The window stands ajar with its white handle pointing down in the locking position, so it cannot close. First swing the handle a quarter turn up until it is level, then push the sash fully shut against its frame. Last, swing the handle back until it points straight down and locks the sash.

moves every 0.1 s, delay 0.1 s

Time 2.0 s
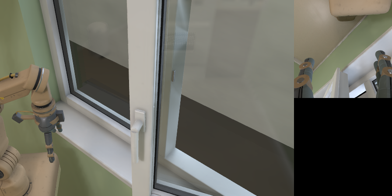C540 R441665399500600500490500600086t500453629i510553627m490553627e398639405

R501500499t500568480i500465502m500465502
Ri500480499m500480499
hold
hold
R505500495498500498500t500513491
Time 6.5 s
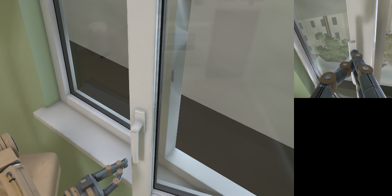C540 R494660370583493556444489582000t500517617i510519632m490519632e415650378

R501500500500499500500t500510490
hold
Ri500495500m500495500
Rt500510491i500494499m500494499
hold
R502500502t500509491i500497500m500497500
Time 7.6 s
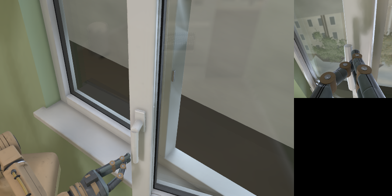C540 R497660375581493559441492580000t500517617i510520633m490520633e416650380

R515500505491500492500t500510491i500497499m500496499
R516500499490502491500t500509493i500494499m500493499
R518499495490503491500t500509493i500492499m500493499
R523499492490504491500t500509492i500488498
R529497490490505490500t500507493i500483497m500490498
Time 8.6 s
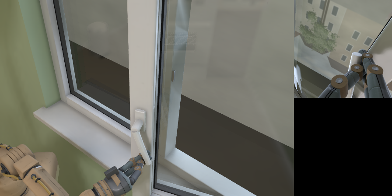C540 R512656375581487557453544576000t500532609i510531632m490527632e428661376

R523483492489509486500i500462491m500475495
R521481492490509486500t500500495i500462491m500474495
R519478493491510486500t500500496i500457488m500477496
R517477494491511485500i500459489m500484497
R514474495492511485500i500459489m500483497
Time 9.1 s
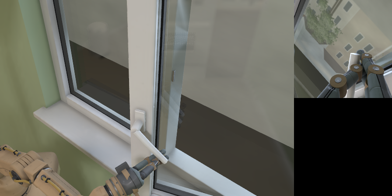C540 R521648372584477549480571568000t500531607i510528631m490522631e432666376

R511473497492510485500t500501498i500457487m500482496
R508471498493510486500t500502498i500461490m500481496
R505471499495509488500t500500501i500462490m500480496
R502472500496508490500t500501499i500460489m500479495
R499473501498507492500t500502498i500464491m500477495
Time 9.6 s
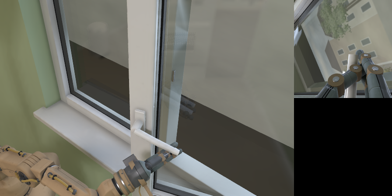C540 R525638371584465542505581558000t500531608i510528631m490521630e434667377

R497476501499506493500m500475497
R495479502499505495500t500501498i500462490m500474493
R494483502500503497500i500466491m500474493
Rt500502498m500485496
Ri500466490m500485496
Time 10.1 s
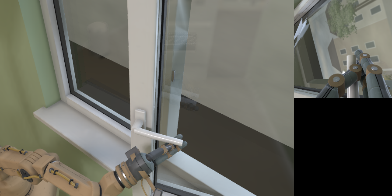C540 R526631370583459537517582554000t500531608i510526631m490521631e434666379

Rt500502498i500469492m500483496
Rt500502498i500469492m500481496
R494494502i500470493m500479495
R495497502500500501500m500478495
R495505502499500502500m500476494
R495516502499499504500t500502498m500475493
R493526501499496506500t500503498i500473493m500485496
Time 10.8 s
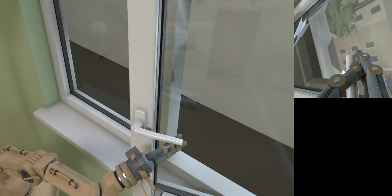C540 R525633371583459538516583553000t500529611i510521631m490516630e433665379

R491531501498494507500t500502500i500488497m500496498
R487530504497492508500t500500501i500498499m500500499
R480525508497490508500i500500499
R475520512497489508500t500498502i500500499m500499499
R472515516497487509500t500498502i500499499
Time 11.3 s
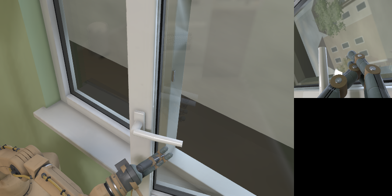C540 R516647374582472551498586551000t500530611i510514628m490514628e427659378

R473510519498487509500i500499499
R477505520500488510500
R486502520501490510500
R496501519502491509500t500498503
R505500522503492507500
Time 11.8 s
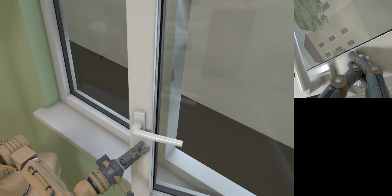C540 R505651384573485566474584548000t500530611i510514628m490513627e423654381

R510500526503494505500t500497503
R513500530502496504500t500496503i500498499
R515500532503497504500
R516500533504497505500m500499499
R517501533504497505500t500497502
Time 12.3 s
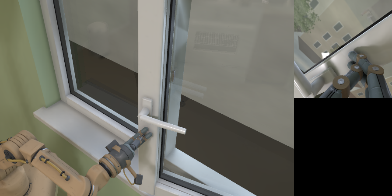C540 R510651398568487572463579549000t500530612i510515627m490514627e426654385

R518501532505498504500
R519501530505499504500
R518501528505500504500m500498500
R516500524505501503500t500498503
R514500520504501502500
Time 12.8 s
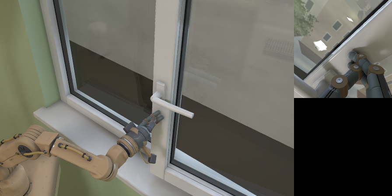C540 R520652416567486573455570555000t500530611i510515627m490514626e432656392

R512501516504501502500
R510501512504501502500t500495503
R507500508504501502500t500497503
R506500506505502502500t500496503
R505501505505502503500t500497502
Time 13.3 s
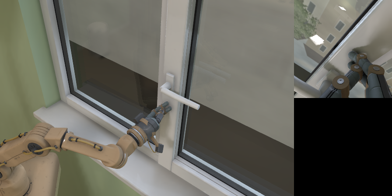C540 R526652425569483570453563562000t500531611i510515627m490514627e435658396

R504501505505501503500
R505500505505501502500t500498503i500497500
R507500507505501502500t500497503i500497500
R507501508504501502500i500496500
R507501508503501501500t500496503i500496501
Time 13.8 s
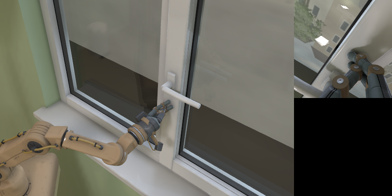C540 R527652426572480567452555568000t500530612i510513625m490514627e435658398

Ri500496501
Rt500497502i500495500
Rt500498502i500493500
Rt500498502i500490499
R507500506501500500500t500497502i500487498
R506500504502501500500i500485497
R502499498503501500500t500498502i500485496m500498500
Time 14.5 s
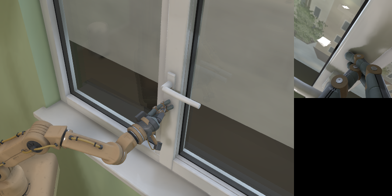C540 R527652426572479566451553569000t500529612i510509625m490512626e435658398

R498499490505501501500i500486495
R495498478509503502500i500488496m500499500
R493497467512506502500t500498502i500499499m500499499
R498494461513508501500i500502499
R507489460513509500500i500502499m500499499
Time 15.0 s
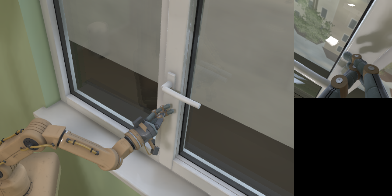C540 R525651418576473559454542578000t500529613i510508626m490512626e432655396

R513483464513510499500i500501499
R516475471514510499500
R514470477515510498500
R510469484516509498500
R510469490516508498500
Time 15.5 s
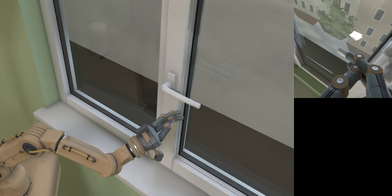C540 R532638399584458533471517594000t500530612i510510625m490513626e433656395

R513467494516508497500
R515472497517508498500
R515482500518506501500
R514493503518503503500
R514503506517500504500
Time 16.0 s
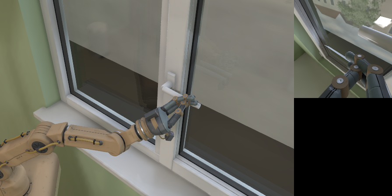C540 R538625396586450510483490598000t500530612i510510625m490513626e437660399

R513511506516498505500
R510514504516497504500
R508515501514496503500t500497502
R508516499513493503500
R509519500511491504500
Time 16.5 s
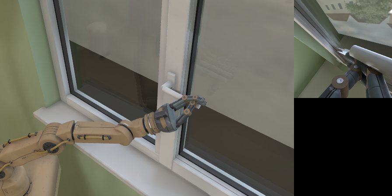C540 R544630399589455498481459589000t500530612i510511625m490513626e441665403

R511521503508490505500i500499500
R512524505505490507500t500497503i500498500
R511525507503490507500t500497503i500496500m500498500
R510524509502490508500
R509523511501490508500i500493499
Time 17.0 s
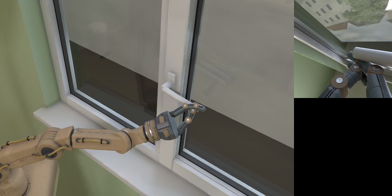C540 R545636398592462508470442576000t500531611i510513626m490514626e442667400

R508522513501489508500i500490498
R507522514501489508500i500487497
R506523516501489509500i500486496
R504523518502488509500i500484495
R503523519503487510500i500483494
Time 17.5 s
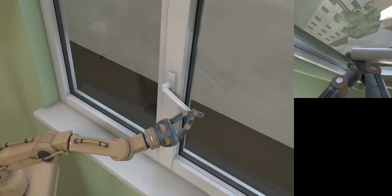C540 R545644401593474524464431563000t500530612i510510626m490513626e441666398

R501523520503487511500
R498522521504487511500
R497521521505488511500i500485495
R495520522506488512500i500485495
R492519522506489512500
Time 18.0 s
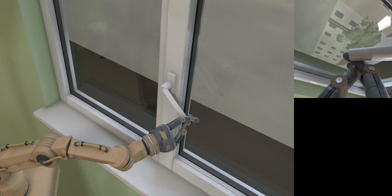C540 R542653405589487544467416543000t500529612i510507626m490512626e441666395

R490518522506490512500
R487516522507490512500
R485515522507491512500
R483513522507492512500i500485494
R481512523508492511500
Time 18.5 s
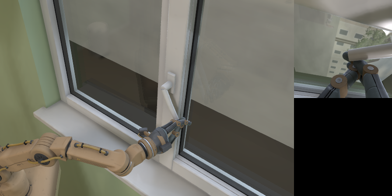C540 R537660412581498558482404521000t500529613i510506626m490512626e439663394

R481509523508492510500
R481506523506493509500m500499499
R482504521504495508500
R483502520503496506500
R484501519502496504500
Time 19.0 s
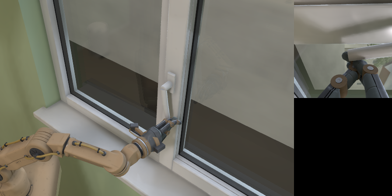C540 R530665419573502568502400501000t500528613i510505625m490512626e435658395

R486500517501497503500i500491497
R488500515500498502500i500488495
R490499513499498501500i500490496
Ri500487495
Rt500500501i500488496
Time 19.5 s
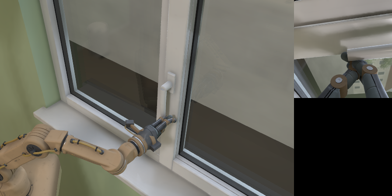C540 R527665421571503571509400496000t500528613i510503625m490512626e434657396

Ri500492497
hold
R493499510498500499500t500498501i500492497
R495499508499501499500i500488495
R497500505501501501500t500499500i500486495
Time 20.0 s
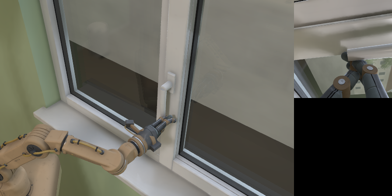C540 R527666421570503571509401495000t500528614i510504625m490512625e434657396

R501501499504502503500i500488495
R499502490504503504500t500500501i500492497
R492502478503503505500t500500501i500500499
R483502468502501504500t500501500i500507501
R474502466500499503500t500499500i500502500
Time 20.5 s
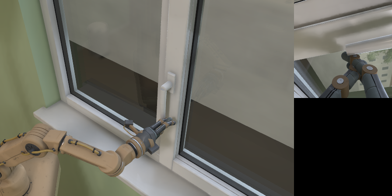C540 R525666418573502569515402488000t500528613i510505626m490512625e434657393

R468501469498498503500i500501499
R463501474498497503500t500501499m500499500
R464502481498497502500t500501499
R471502487498498501500t500500501i500501500
R482501492499498501500t500501499
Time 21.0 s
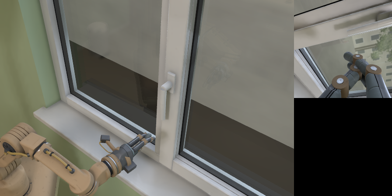C540 R506667401571507570520402490000t500530612i510508625m490513626e421649388

R493501497
R499501499t500499500
Rt500500499
Rt500500501
hold
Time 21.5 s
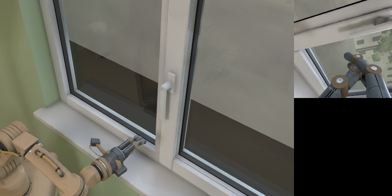C540 R503667400570508571520403491000t500530611i510508625m490513626e420649388

Rt500499501
R501500499
Rt500497502
R501501499t500500499
Rt500501499
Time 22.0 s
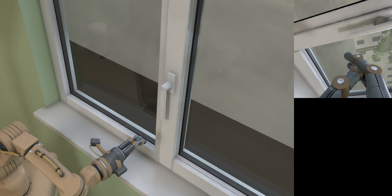C540 R503667400569508572520403491000t500530612i510508625m490513626e421649387

R501500499t500500501
Rt500499501
hold
hold
Rt500500499
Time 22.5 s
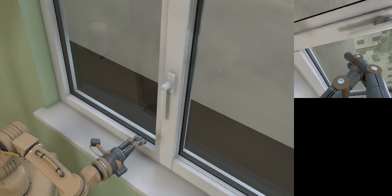C540 R503667400569508572520403491000t500530611i510509625m490513626e421649387

Rt500499501
hold
hold
hold
hold
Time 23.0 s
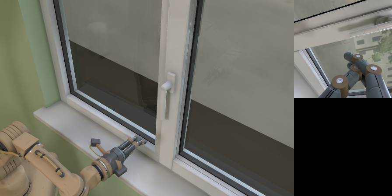C540 R503667400569508572520403491000t500530611i510508625m490513626e421649387

hold
hold
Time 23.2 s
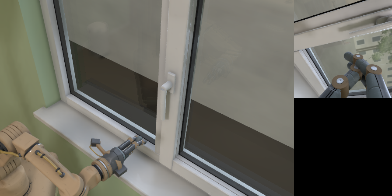C540 R503667400569508572520403491000t500530611i510508625m490513626e421649387

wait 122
Rt500500501
hold
Rt500500499
Rt500498501
Rt500497502
Rt500499501
Rt500499501
hold
hold
Rt500498501
hold
Rt500499501
Ri500501501
Rt500499502
hold
Rt500498502
Rt500497502
done
